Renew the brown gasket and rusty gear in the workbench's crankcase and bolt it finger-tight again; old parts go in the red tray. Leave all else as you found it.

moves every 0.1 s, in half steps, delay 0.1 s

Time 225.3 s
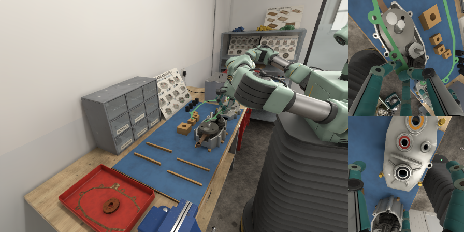C529 R585614500500600500571500429142t500406640i581547639m418547640e644546538 L559599444474595514418470549012t500492627i515491647m486493646e559545367

hold
L502498496
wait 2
L510508495502500504500
L521518489501498510500
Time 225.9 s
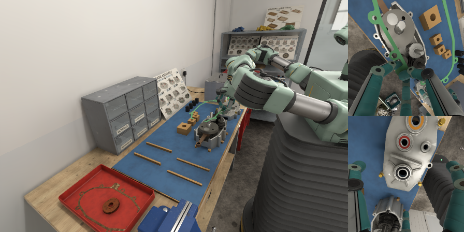C529 R585614500500600500571500429142t500406640i581547639m418547640e644546538 L559599444474595514418470549011t500492628i515491647m486493646e559545366

L535536486501498518500
L539548484501498522500
L531562488501500518500
L516566493
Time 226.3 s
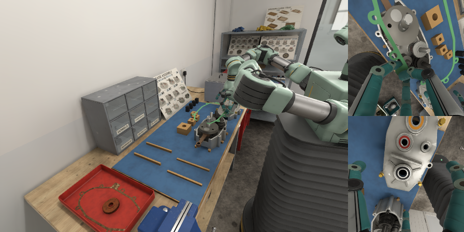C529 R585614500500600500571500429142t500406640i581547639m418547640e644546538 L563604442466593515421463548011t500492628i515491647m486493646e559546368

L506558496
L502546496
L502532496
L502524498
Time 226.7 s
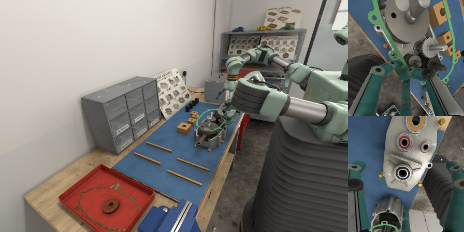C529 R585614500500600500571500429142t500406640i581547639m418547640e644546538 L565614441462591515422460548012t500492627i515491647m486493646e557552370

L502514498
hold
hold
hold
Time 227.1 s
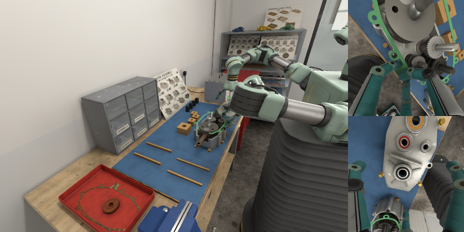C529 R585614500500600500571500429142t500406640i581547639m418547640e644546538 L565618441462591515422460548012t500492627i515491647m486493646e557554370

hold
hold
L502500498
L502502498
L504506498
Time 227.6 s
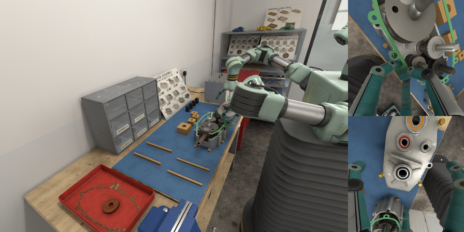C529 R585614500500600500571500429142t500406640i581547639m418547640e644546538 L565618441462591515422460548011t500492628i515491647m486493646e557554370

L502506496
L502504496
L500502496
L502502498
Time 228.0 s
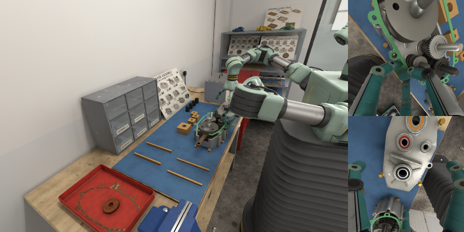C529 R585614500500600500571500429142t500406640i581547639m418547640e644546538 L565620441462591515422460548012t500492628i515491647m486493646e557555370

hold
L502500498500498500500
L500500498
hold
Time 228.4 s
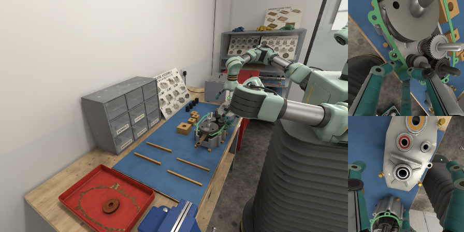C529 R585614500500600500571500429142t500406640i581547639m418547640e644546538 L565620441462591515422460548012t500492627i515491647m486493646e557555371

L498500498
L498500498500498500500t500500501
Lt500499500
Lt500499501
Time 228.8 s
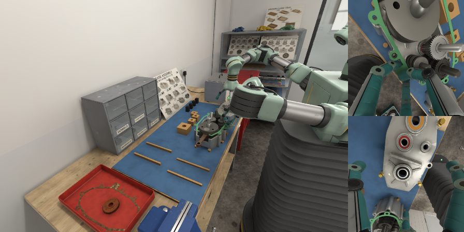C529 R585614500500600500571500429142t500406640i581547639m418547640e644546538 L565620441462591514422460547012t500491627i515491647m486492646e557556371

L500502498t500501500
hold
L502504496500502500500i498500499
hold
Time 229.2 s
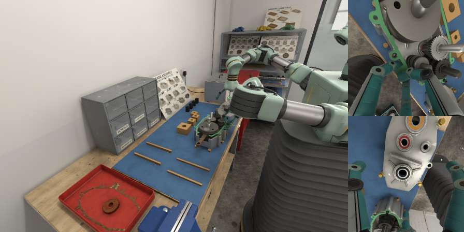C529 R585614500500600500571500429142t500406640i581547639m418547640e644546538 L565621441462591514421460547012t500490626i515491647m487492646e557556371

hold
hold
Lt500501501i501499500m499499500
hold
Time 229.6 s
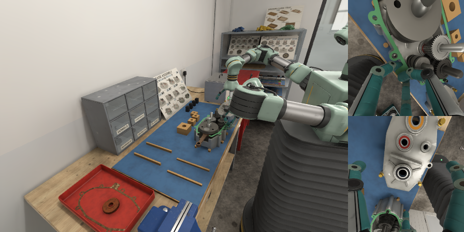C529 R585614500500600500571500429142t500406640i581547639m418547640e644546538 L565621441462591515422460548012t500490625i514491647m487492646e557556371

hold
Li501500500m499500500
Lt500502502i501500500m499500500
Lt500502503
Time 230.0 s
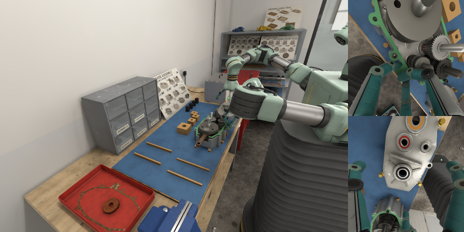C529 R585614500500600500571500429142t500406640i581547639m418547640e644546538 L565621441462591514422460548014t500490626i516490647m485492646e557556371

Li501499500m499499500
hold
Lt500502502m499499500
Li501500500
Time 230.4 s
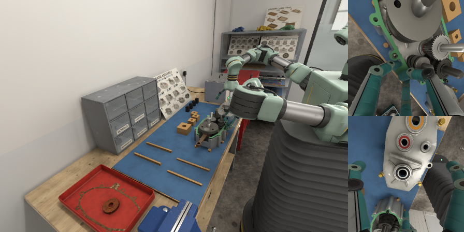C529 R585614500500600500571500429142t500406640i581547639m418547640e644546538 L565621441462591514422460548016t500491627i517489647m484491647e557556371

Li501500500
Lt500501501m499500500
R500498498 L500500500i501499500
Lt500502501i502498500m497499500
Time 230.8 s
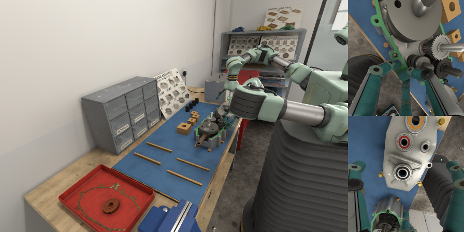C529 R585614500500600500571500429142t500406640i581547639m418547640e644546538 L565621441462591515422460548017t500491627i518489647m483490647e557556371

Lt500503501
L500498498i503499499m498498499
Li503499499m498498499
L500494498t500503501m498498499
Li504498500m497498500
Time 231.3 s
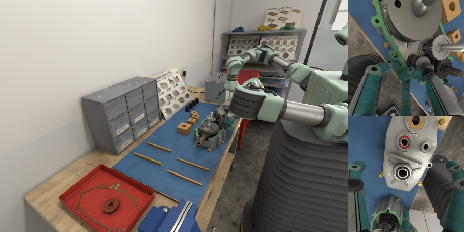C529 R585614500500600500571500429142t500406640i581547639m418547640e644546538 L565621441462591514422460548020t500492627i521488647m481489646e557556371

L500492500i504498501m496498501
Lt500501501m496498501
Lt500500501m496498500
Lt500499501i501499500m497498500
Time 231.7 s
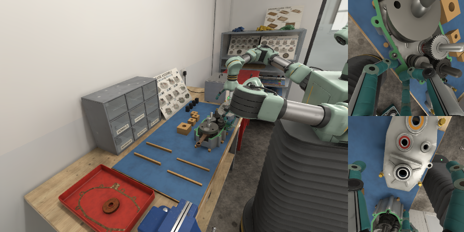C529 R585614500500600500571500429142t500406640i581547639m418547640e644546538 L565620441462591514422460548026t500493626i525485647m477486646e557556371

Lt500498502
Lt500498502
Lt500498502
Lt500500503
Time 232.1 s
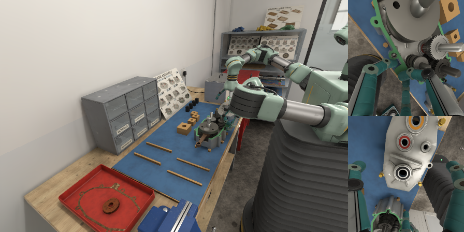C529 R585614500500600500571500429142t500406640i581547639m418547640e644546538 L565620442462591514422460548030t500491628i525485647m474485646e557556371

R502502498 L506498494t500502502
R500516498 L513498489t500504502
R500536498 L519496485t500504502
R500558498 L523492481t500504501
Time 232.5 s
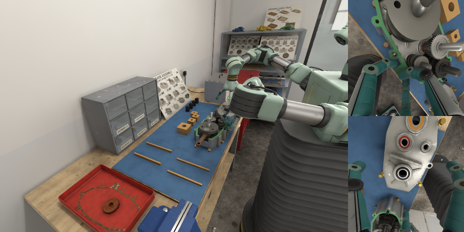C529 R585615500500600500571500429142t500406640i581547639m418547640e644547538 L566620441462591514422460548029t500492631i526485647m474485646e557556371

R502568496 L521478477t500501500
R502568496500502500500 L516454471t500499499
R502556496e486524501 L502436462502496498500t500498498
R502544498e486520499 L485430451502490496500t500498498
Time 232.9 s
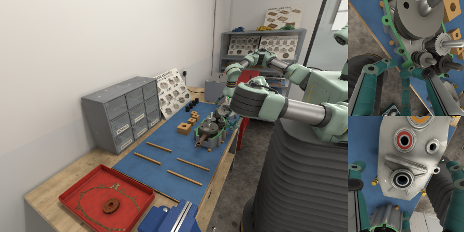C529 R585626500500600500571500429142t500406640i581547639m418547640e642552539 L569618438462591514422460548028t500494631i526485647m474485646e557553369

R502530498 L464438438502476492500
R500518496 L440452424503460486500t500499499
L421464413505446480500
L409472409505438478500
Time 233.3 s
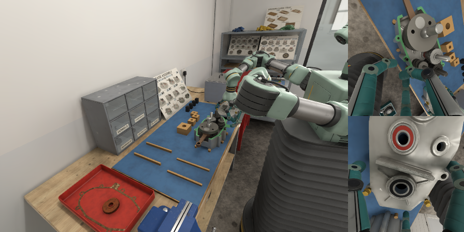C529 R585633500500600500570500429142t500406640i581547639m418547640e641555539 L564607428464593512415462538029t500492629i526485647m474485646e557547357

R500496498 L405474404505438476500
L407476406505438478500t500500501
L407474406505438478500
L407474406505436478500t500500501
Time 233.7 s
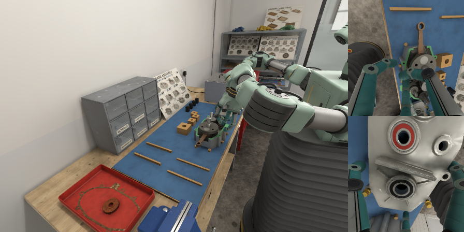C529 R585633500500600500570500429142t500406640i581547639m418547640e641555539 L546602411476597503403476499029t500492629i526485647m474485646e558549337

L407474406505436478500t500500501
L407474404505438478500
L409476407503440478500t500500499
L415478413503444480500t500501500
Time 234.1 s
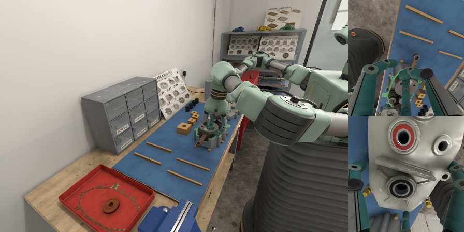C529 R585633500500600500570500429142t500406640i581547639m418547640e641555539 L532599397487599500407488466029t500492631i526485647m474485646e560549330

L428480428503450484500t500501500
L447484445503464488500t500500499
L470488466502476494500t500500499
L487494483500490498500
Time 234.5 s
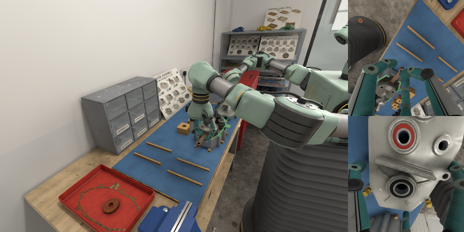C529 R585633500500600500570500429142t500406640i581547639m418547640e641555539 L519596383499600500421499439029t500493630i526485647m474485646e561548327

Lt500499499
hold
hold
hold
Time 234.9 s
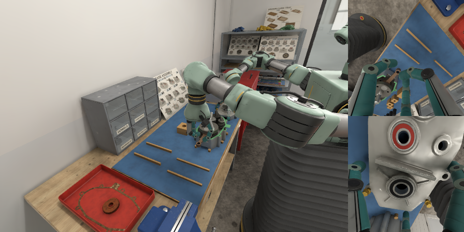C529 R585633500500600500570500429142t500406640i581547639m418547640e641555539 L517595381500600500423500436029t500492629i526485647m474485646e561548327

hold
R502498500 L504498500t500501501
L504498502
Lt500501502
hold
Lt500500502
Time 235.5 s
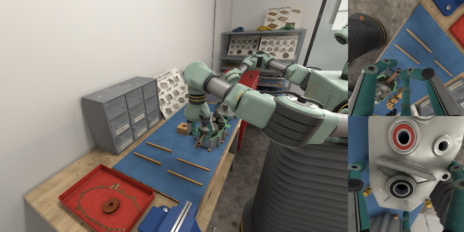C529 R585633500500600500570500429142t500406640i581547639m418547640e641555539 L517595382500600500423500436029t500492629i526485647m474485646e561548327

Lt500500501
Rt500504502i498499502m505497503 Lt500500499
Rt500513507i491495507m512493507 Lt500501500
Ri490494507 Lt500501500
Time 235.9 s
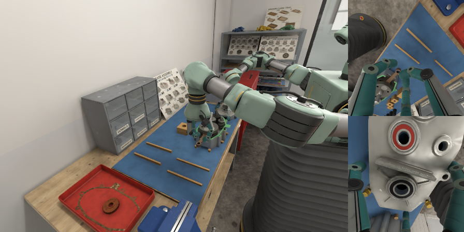C529 R585633500500600500570500429142t500408641i581547640m421546641e641555539 L517595382500600500423500436029t500492630i526485647m474485646e561548327

Rt500510505i500499500m510494505 Lt500500499
Rt500502500i501500498m508496501
Rt500494496m512493500
Rm507496500 Lt500499499
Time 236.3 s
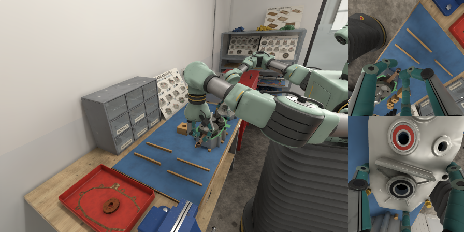C529 R585633500500600500570500428142t500417645i579546641m433539646e641555539 L517595382500600500423500436029t500493629i526485647m474485646e561548327

Rt500499500i494496503m503498502 Lt500499499
Rt500507503i489494506m507496504
Rt500509504i488493507m510495504
hold
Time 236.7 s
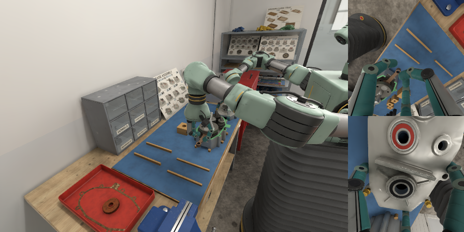C529 R585633500500600500570500428142t500416645i578545641m434537647e641555539 L517595382500600500423500436029t500492628i526485647m474485646e561548327

Rm511495503 Lt500500501
Ri489494505
Lt500501501
Ri489494505 Lt500501501
Lt500501502
Lt500500501
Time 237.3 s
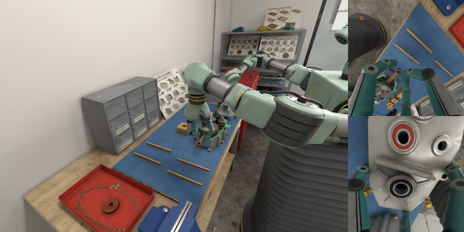C529 R585633500500600500570500428142t500417645i577545642m434537647e641555539 L517595382500600500423500436029t500492630i526485647m474485646e561548327

Lt500500499
Rt500506502i486492506m514493504 Lt500501500
R502498500t500518505i472484509m530484504 Lt500501500
Rt500532506i454474508m547474500 Lt500500499
Rt500534506i451472508m550473498
R502498500m550473498
Lt500499498
Lt500499499
hold
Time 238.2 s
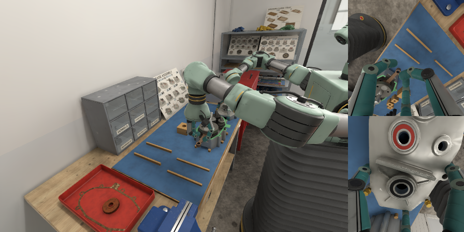C529 R585633500500600500570500429142t500419646i576544642m436536648e641555539 L517595382500600500423500436029t500492628i526485647m474485646e561548327

hold
R502490498 Lt500500501
R502480498
R502468496m551474497
R500454494 Lt500500501
R497432488 Lt500501502
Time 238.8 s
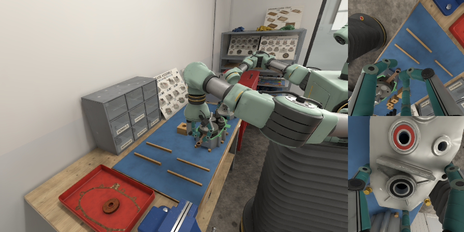C529 R585630500500600499570499429142t500419646i575544643m435536648e642554539 L517595382500600500423500436029t500492629i526485647m474485646e561548327

R493414482
R489394475504500498500
R487390475 Lt500500499
R487390475 Lt500500499
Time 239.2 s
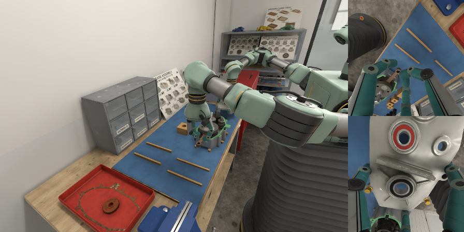C529 R584618497499600498570499428142t500419646i575544643m435536648e642549538 L517595382500600500423500436029t500493631i526485647m474485646e561548327

R487396475
R486402471m552475497 Lt500500499
R484408465
R477422455
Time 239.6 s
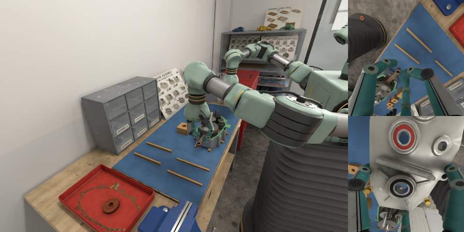C529 R581601493500600498570499428142t500419646i575544643m435536648e640540534 L517595382500600500423500436029t500492629i526485647m474485646e561548327

R469434444 Lt500499499
R458454427e431464438
R449468415e422470427
R443482405e413478419
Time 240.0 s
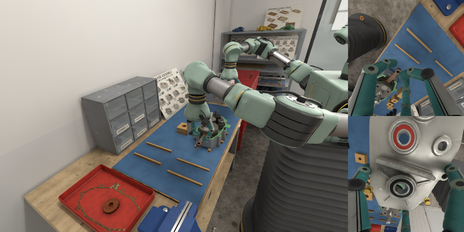C529 R575592484500600498570499428142t500419646i575544643m435536648e634534527 L517595382500600500423500436029t500492628i526485647m474485646e561548327

R440490398m553476497e411486415
R440492396e411492409 Lt500500501
R440492396e413494403 Lt500501501
R440492398e420498399 Lt500501502
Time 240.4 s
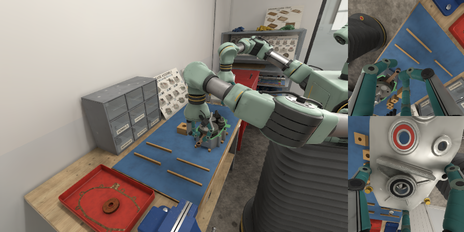C529 R564591467500600499570499429142t500419646i575544643m436537648e620531515 L517595382500600500423500436029t500491629i526485647m474485646e561548327

R440490398e424500393
R440490398e428502388 Lt500500502
R440490400e435502382
R440492400e439508378 Lt500500499
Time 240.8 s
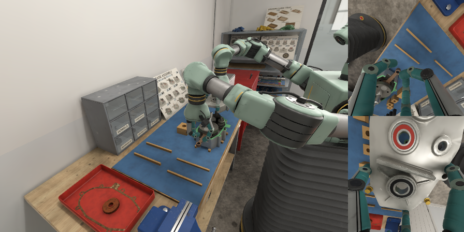C529 R553591449500600499570499429142t500419646i575544643m436537648e608532499 L517595382500600500423500436029t500492631i526485647m474485646e561548327

R443492405e445512377 Lt500501500
R453496417e456516389
R466500436e467516408 Lt500501499
R482506463e476516438 Lt500500499
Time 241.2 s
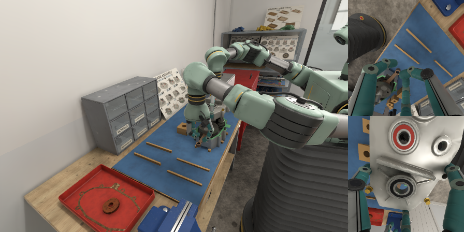C529 R543592433500600499570499429142t500419646i575544643m436537648e599533480 L517596381500600500423500436028t500493631i526485647m474485646e561548327

R495510486e486514467
R502506500e491510481 Lt500499498
R506500504e495504486
R506494502504500498500t499532505i453474507m553476497e497502484 Lt500499499
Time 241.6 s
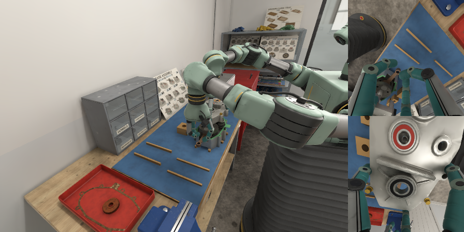C529 R540595429500600498570499429142t500419646i575544643m436537648e596536475 L517595382500600500423500436029t500492629i526485647m474485646e561548327

R506492500506500496500e497500480
Re495500482
Lt500500501
R506490502506500498500
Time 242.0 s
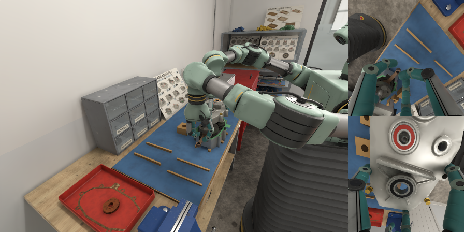C529 R540595429501600499570499429142t500420646i575545642m436537648e596536474 L517595381500600500423500436029t500492629i526485647m474485646e561548327

hold
Lt500500501
Lt500501502
Lt500500501
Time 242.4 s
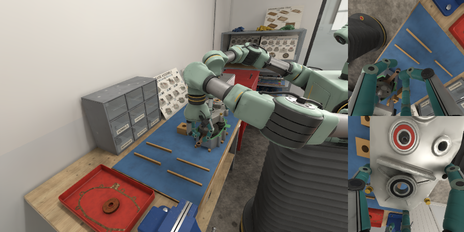C529 R540595430501600500570499429142t500420646i575545642m436537648e596536474 L517595381500600500423500436029t500492630i526485647m474485646e561548327

R506494502 L504496500t500515511i491506499m510506500
R506502502506498498500t499531505m553477497 Lt500525515
R508510504
R508518504
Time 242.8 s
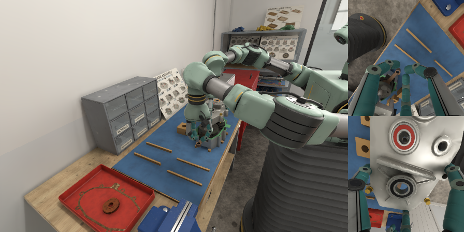C529 R540595430501600500570500429142t500420646i575545642m436537648e596536474 L517595381500600500423500436019t500510643i519489646m482489646e561548327

R508518504506500500500 Li498501500m501501500
R508516504
R506510504 Lt500502500
hold
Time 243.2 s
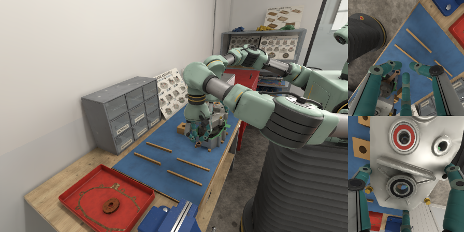C529 R541600430500600501571501429142t500420646i575545642m436537648e595538475 L517595381500600500423500436020t500518646i516491646m484491646e561548327

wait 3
Rt499530505i452474507m554477497
R508490502
R510490503 L506496502
hold
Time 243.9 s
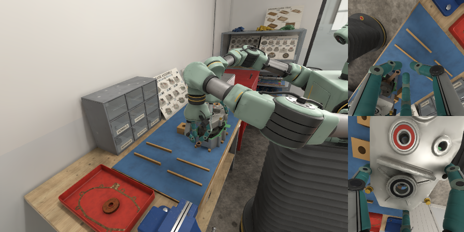C529 R541601430500600501571501429142t500420646i575545642m436537648e595539476 L517595381500600500423500436021t500518646i516491646m484491646e561548327

hold
L506494502
hold
hold
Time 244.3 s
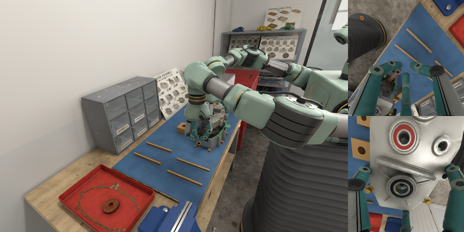C529 R541601431500600501570501429142t500420646i575545642m436537648e595539476 L517595382500600500423500436021t500518646i516491646m484491646e561548327

R504498500t499530505
R504504500t499530505
R504512500t499530505
R504516500t499530505
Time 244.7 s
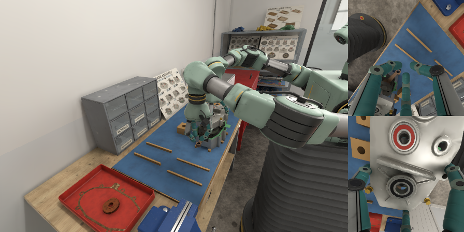C529 R541602430500600501571501429142t500420646i575545642m436537648e595539476 L517595382500600500423500436021t500518646i516491646m484491646e561548327

R504518502t499530505
R504520502t499530505
R506518502t499530505
R506518500t499530505
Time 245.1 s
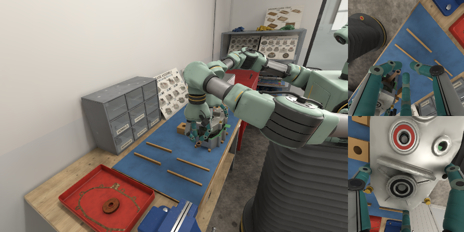C529 R541606430500600501571501429142t500420646i575545642m436537648e594542476 L517595382500600500423500436021t500518646i516491646m484491646e561548327

R506516500t499529505m555477497
R506514502t499529505
R506508502502500498500t499529505
Rt499529505
